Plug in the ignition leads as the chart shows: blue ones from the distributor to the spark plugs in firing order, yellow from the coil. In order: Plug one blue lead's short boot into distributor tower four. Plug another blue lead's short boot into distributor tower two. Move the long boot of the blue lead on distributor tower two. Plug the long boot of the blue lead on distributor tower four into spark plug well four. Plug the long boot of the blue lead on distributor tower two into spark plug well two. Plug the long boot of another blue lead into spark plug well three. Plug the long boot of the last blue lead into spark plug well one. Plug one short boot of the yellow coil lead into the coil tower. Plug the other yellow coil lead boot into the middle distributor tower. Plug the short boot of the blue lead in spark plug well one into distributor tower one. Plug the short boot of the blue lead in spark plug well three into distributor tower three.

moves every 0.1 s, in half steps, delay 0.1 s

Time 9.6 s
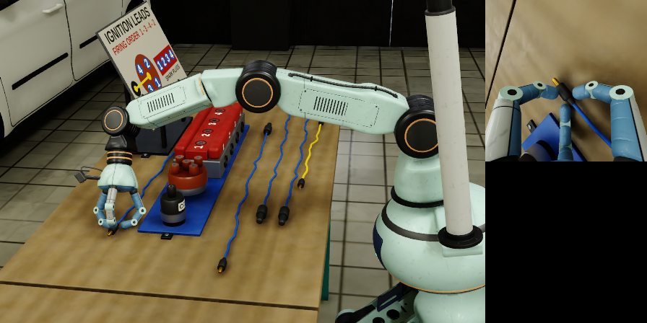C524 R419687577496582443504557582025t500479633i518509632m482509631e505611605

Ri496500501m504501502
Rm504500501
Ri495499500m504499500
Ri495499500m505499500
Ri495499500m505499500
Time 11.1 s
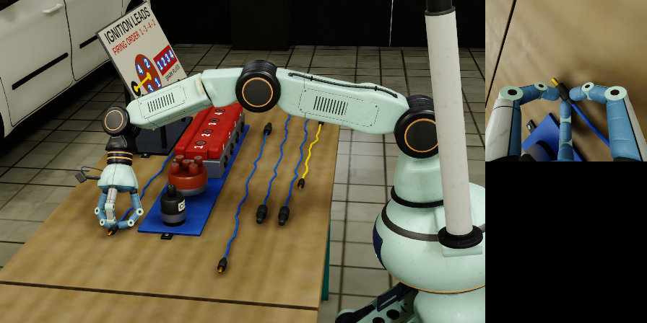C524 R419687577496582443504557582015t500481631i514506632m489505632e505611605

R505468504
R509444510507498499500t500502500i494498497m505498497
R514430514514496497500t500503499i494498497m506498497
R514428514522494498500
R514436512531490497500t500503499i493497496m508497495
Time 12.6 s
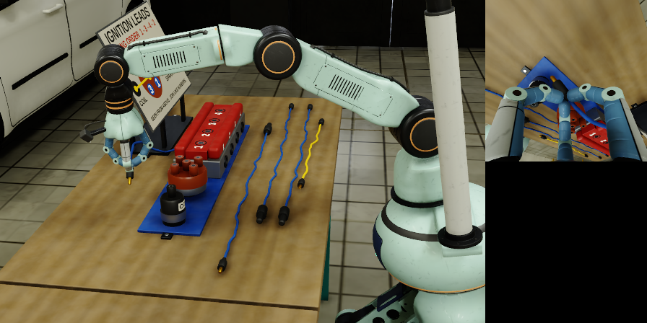C524 R430652590503599513486487598005t500489628i510503632m490501632e514588591

R520476519538490502500t500505499i484494489m517495488
R520478519537490504500t500505499i483494487m518495487
R522480520537490504500i483493487m518494487
R523480522537490504500t500505498i482493486m519494486
R523482522535490503500
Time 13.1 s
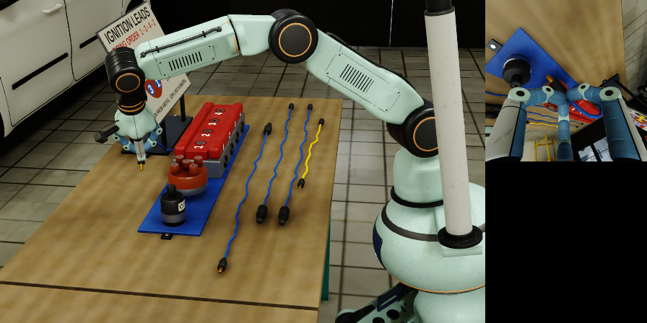C524 R435646596497589546478455586003t500491628i510503633m490501633e521578585

R525482525536490506500t500506498m520494485
R526482526536488506500
R529484529536490506500
R532486532536490508500i481492484m520493484
R535490536536490508500
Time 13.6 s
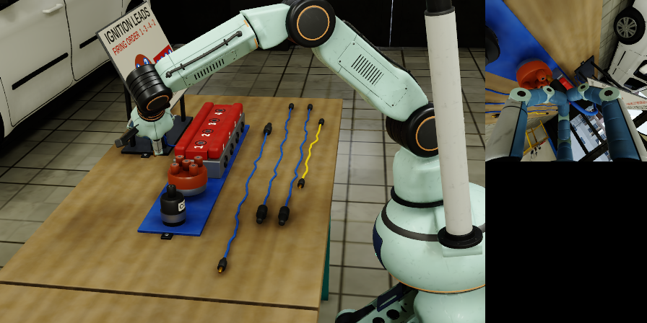C524 R442640604486568572474427564002t500492628i510503634m490501634e529569583

R536504538534490507500
R536522538532492506500
R525536525520496504500
R509542510508498501500
R501528503502500501500
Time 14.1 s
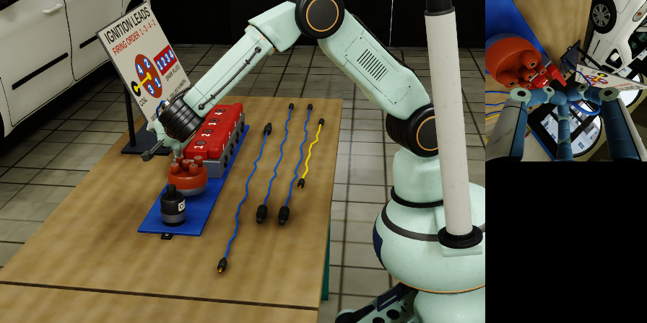C524 R450644613477547585474413542002t500492628i510502634m490501634e533565583

hold
hold
hold
hold
hold
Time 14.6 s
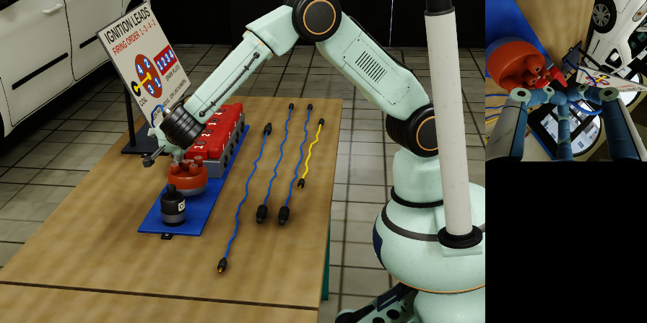C524 R450647613477547585475413541002t500492628i510502634m490501634e532566583

R503512497503500499500
R506524496506500496500
R503518497
hold
hold
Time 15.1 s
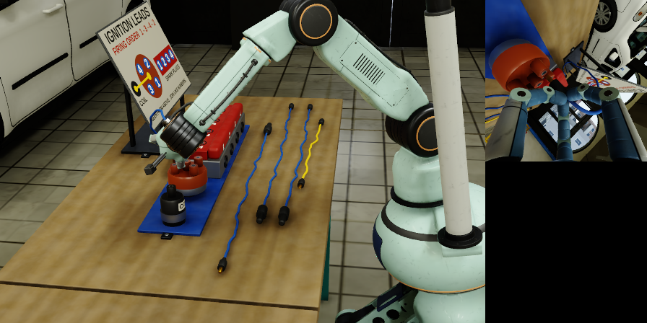C524 R451650613478545586473412539002t500492628i510502634m490501634e530568582

hold
hold
hold
R502502501504500501500
R501504503506500500500
R499506502
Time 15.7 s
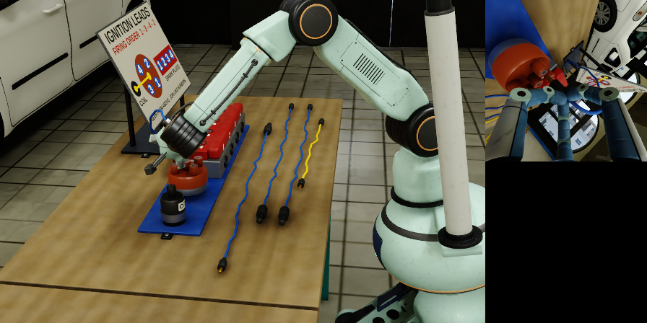C524 R451650613477544587473412538002t500492628i510502634m490501634e530568582

R499506502
R500508500
R500508500
R500506500
hold
